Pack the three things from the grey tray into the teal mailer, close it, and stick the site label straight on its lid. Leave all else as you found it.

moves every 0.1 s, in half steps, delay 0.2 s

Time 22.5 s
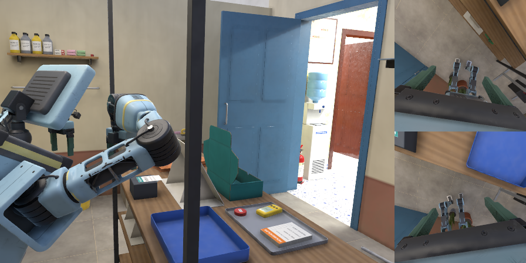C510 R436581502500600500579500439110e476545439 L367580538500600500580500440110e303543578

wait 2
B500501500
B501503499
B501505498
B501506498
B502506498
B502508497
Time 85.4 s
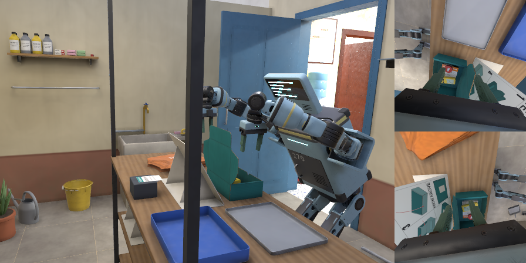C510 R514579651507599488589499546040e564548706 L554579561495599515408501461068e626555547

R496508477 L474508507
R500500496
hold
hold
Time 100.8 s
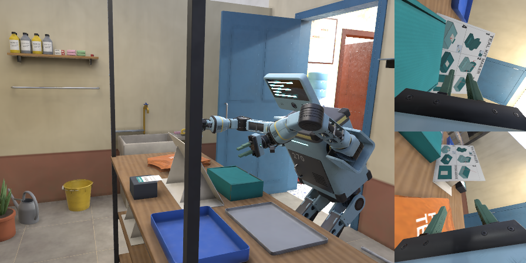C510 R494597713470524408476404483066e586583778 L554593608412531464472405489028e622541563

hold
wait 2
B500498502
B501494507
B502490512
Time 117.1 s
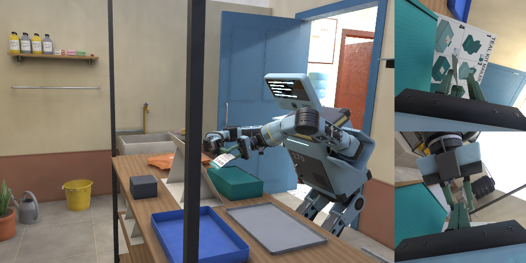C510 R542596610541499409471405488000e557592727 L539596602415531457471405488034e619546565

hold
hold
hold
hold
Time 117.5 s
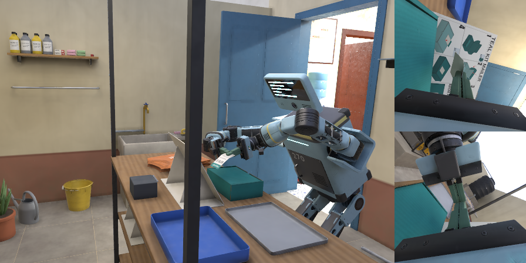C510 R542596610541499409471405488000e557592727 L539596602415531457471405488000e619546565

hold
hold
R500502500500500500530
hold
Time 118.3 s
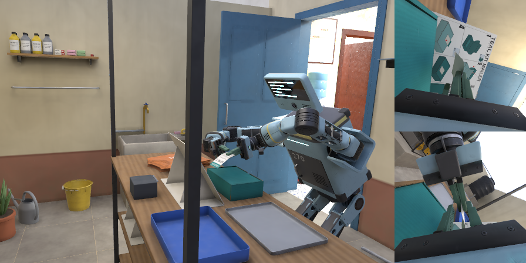C510 R542596610541499409471405488030e557592727 L539596602415531457472405488000e619546565

hold
hold
R484498533
R472496558506500502500 L504502502
R475494544526500511500 L517510511500502500500
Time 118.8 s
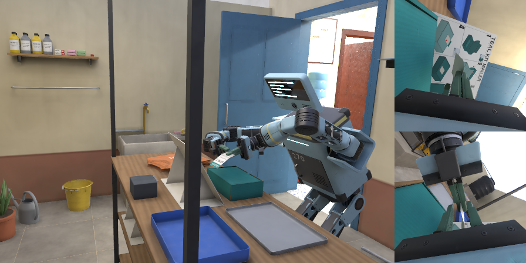C510 R542596611541499409471405488030e558592729 L539596602415531457472405488000e619546564

R489492515546500519500 L531518519502504501500e500496506
R499492497553500524500 L538520518502504501500e498500506
R499492493555500525500 L539520520502504501500e496504505
R497496492557498525500 L538520522502504501500
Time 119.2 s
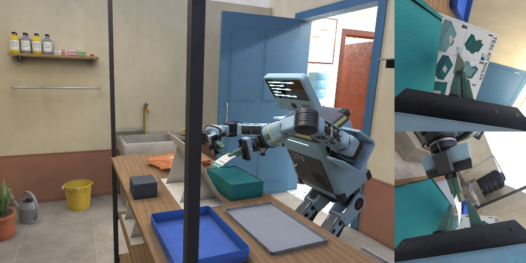C510 R537594619540524411480408466030e558576730 L544598605414531459472405488000e619546565

R499502491554494527500 L538522522500504500500
R504508484552490530500 L538522522502504501500
R507516477549486533500e523428412 L535520519502504501500
R508520475549484533500 L521512511
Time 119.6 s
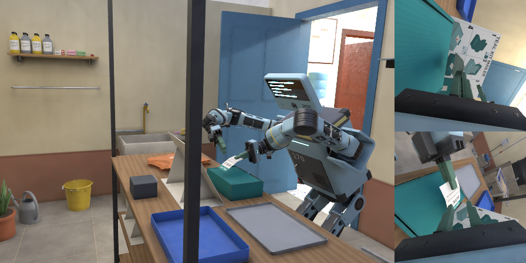C510 R537594617534564431498427431030e560556717 L553603610413531462472405489000e617548567

R510520476549484533500 L507504503
R508520475549484533500
R508520475549484533500
R508518475549484533500
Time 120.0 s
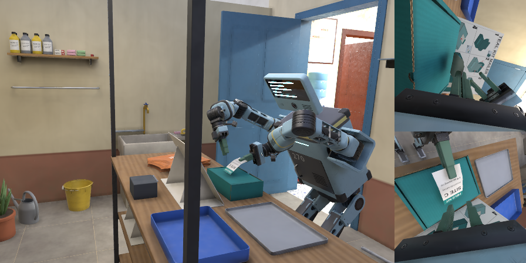C510 R539599611518593469525465410030e567546695 L557605612412531463472405488000e617548567

R507514477544486529500e541510400
R503508486527490518500
hold
hold
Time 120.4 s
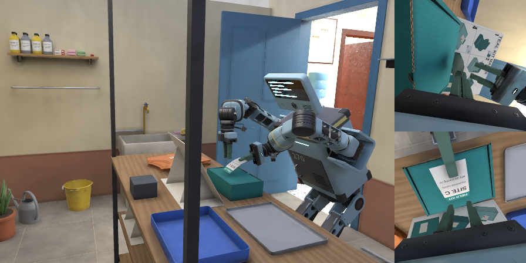C510 R541601606501600500538499407030e575546675 L557605611412531463472405488000e617548567

R500500500
hold
hold
L490512494
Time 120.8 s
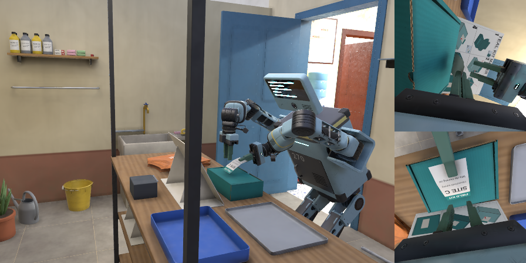C510 R540601606500600500538500408030e575546675 L557605612412531463472405488000e617548567

L482526491
L490530494
R500506500 L500528500
R499534502 L506526502
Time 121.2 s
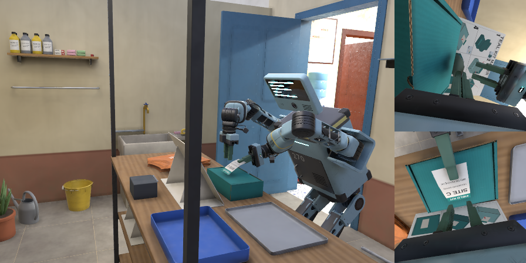C510 R540602606500600500538500408030e575546675 L554609610412531463472405488000e616551567

R498566504 L507526503
R499582502 L506526502e492510508
R498580504 L506524502e492510508
R499558502 L504514502e496506500
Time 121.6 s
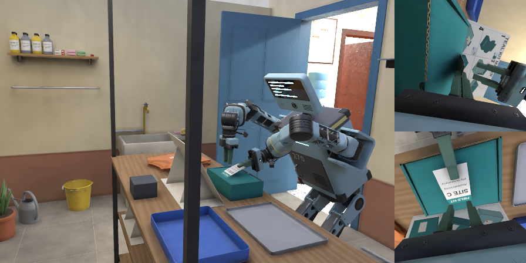C510 R540611607500600500538500408030e572550676 L555615611412531463472405488000e614555569

R500534500
R500518500
R500506500
hold
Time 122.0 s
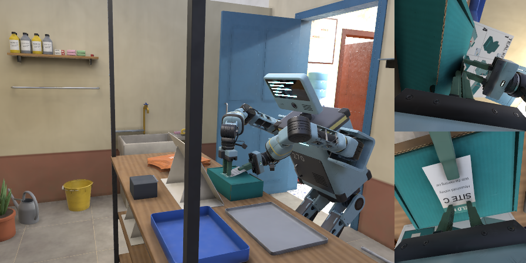C510 R540622607500600500538500408030e571554676 L556617611412530463472405488000e613556569

hold
L500500500500500500512
hold
hold
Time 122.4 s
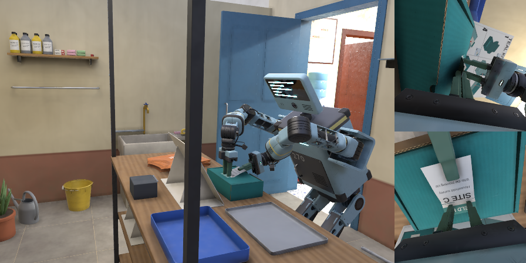C510 R540623607500600500538500408030e571553676 L556617611412530463472405488000e613556569

L500500500
L500500500502500496500
L497498497509500478500
L495498496517500459500
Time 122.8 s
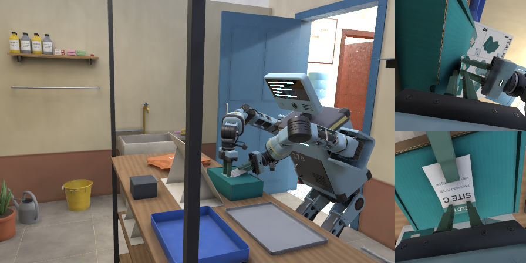C510 R540623607500600500538500408030e571553676 L556617611412531463471405488012e613556569

L496496498521500450500
L504494502520500452500
L526490511514500467500e519476484
L549484518508500480500
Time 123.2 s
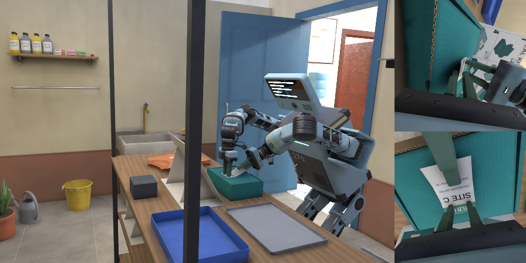C510 R540623607500600500538500408030e571553676 L556616611429563470441423476012e619552560

L563474511505500487500
L565466490505500489500
L555462460506500485500
L540460434507500483500
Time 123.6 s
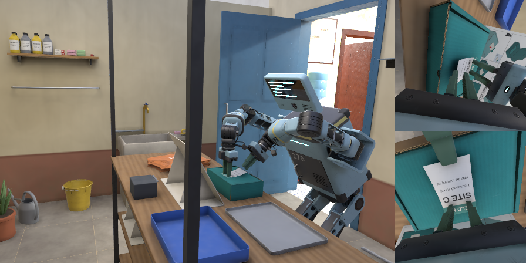C510 R540623607500600500538500408030e571554676 L567612613436572474433431472012e624546557

L530462422507500483500
L526460416507500483500e569520422
L525462413506500481500e569526427
L522466420505500483500e563516446
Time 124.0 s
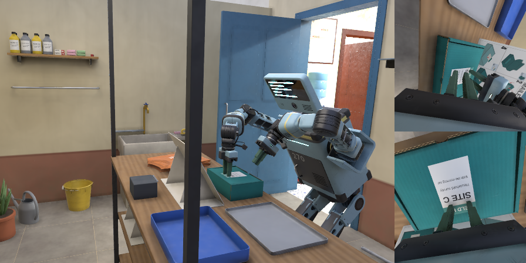C510 R540623607500600500538500408030e571554676 L576602596447582479424442469012e639546539

L512478451504498491500e541506469
L502494484
hold
hold
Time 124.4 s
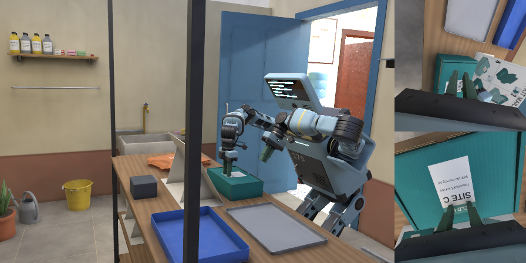C510 R540623607500600500538500408030e571553676 L580597585453587481420450467012e648549532

hold
hold
L498500499
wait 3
R500494500 L506492481502500496540
R506486502 L513482462503500493540
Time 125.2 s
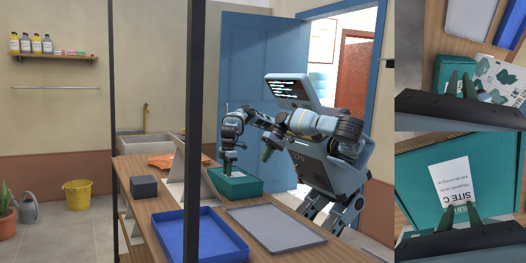C510 R540623607500600500538500408030e571553676 L579597585453586481420450467012e648549532

R533484514 L517476457503500493540e534514475
R558492526 L519476460502500494535e529520477
R543508522e492488531 L519478460502500494500e528518479
R516522509e487514512 L516480461503500493500e528510484
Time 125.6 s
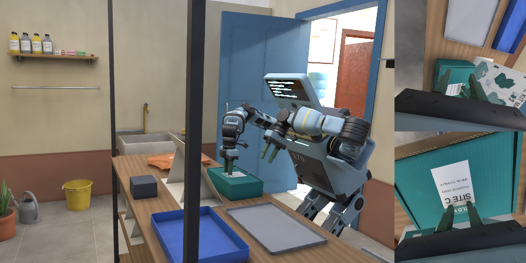C510 R545620609500600500538500408030e571548681 L582593578457589483418454466056e654551527

R501522498 L506488474
hold
R500506500
hold
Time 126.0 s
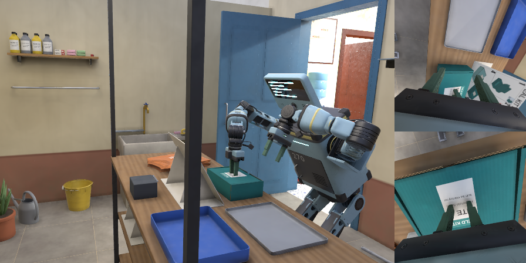C510 R549623611500600500538500408031e569549683 L585590571461591484416458466070e658553525

hold
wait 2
R500494500
R506484502
R533482514500502500500
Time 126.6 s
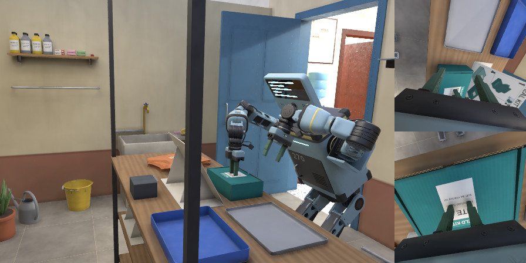C510 R549622611500600500538500408030e569549683 L585590571461591484416458465070e658553525

R559492524
R544510518
R514522508
R500520500
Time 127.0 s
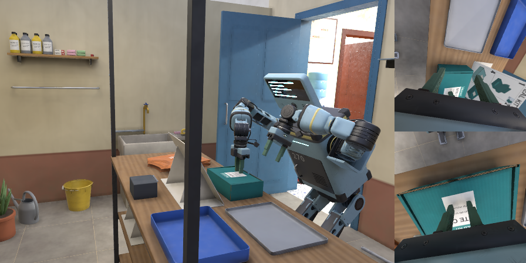C510 R558621614499600500538500407030e570544687 L585589571461591484416458466070e658553525

hold
hold
hold
hold
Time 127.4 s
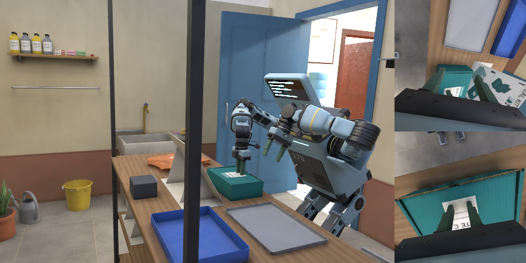C510 R558623614500600500537500407030e570545687 L585590571461591484416458465070e658553525

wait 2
R498488499
R497468501500498500500
R485442511500494500500
R470428525500490500500
R458430535500486500500
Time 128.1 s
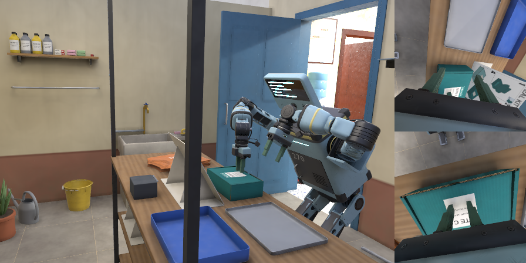C510 R555614616500600500540500408030e570543689 L585590571461591484416458465070e658553525

R451436540501482498500e488500539 L500500500
R446440543500482500500e487504538
R445442544500482500500
R447442545500480500500
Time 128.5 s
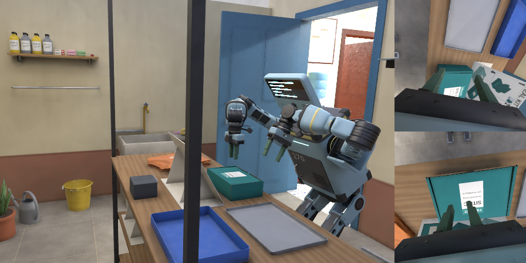C510 R544600625500600500552500414030e569541698 L585590571461591484416458465070e658553525

R451446540500482500500
R470468525502490501500
R490492509
R498500499
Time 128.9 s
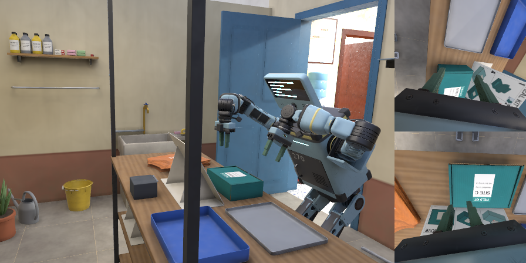C510 R536591633500600500560500420030e568540702 L585590571461591484416458465070e658553525

hold
hold
hold
hold
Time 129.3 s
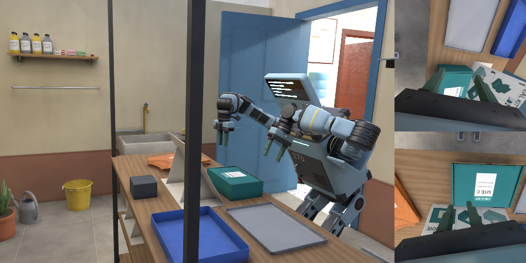C510 R536591632500600500560500420030e568540702 L585590571461591484416458465070e658553525

hold
hold
hold
hold
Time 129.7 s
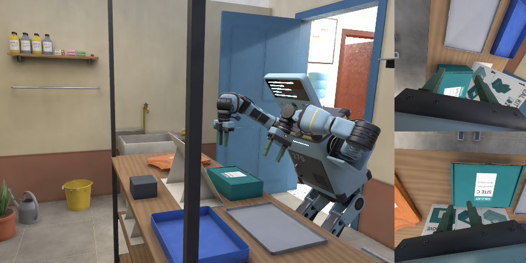C510 R536591632500600500560500420030e568540702 L585590571461591484416458465070e658553525

hold
hold
hold
hold
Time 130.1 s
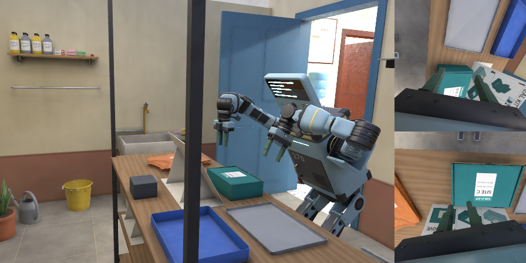C510 R536591632500600500560500420030e568540702 L585590571461591484416458465070e658553525

done
